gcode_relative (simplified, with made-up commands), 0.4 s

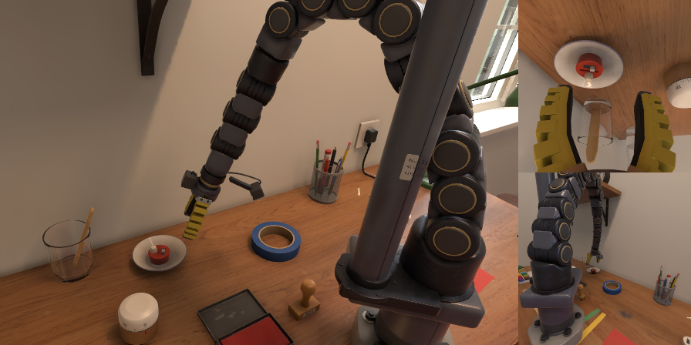R 91 406 121, -12 33 -93, -95 -31 1, 52. Camera -453 214 556, 87 11 -49, 18 -98 10

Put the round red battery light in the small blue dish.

M2
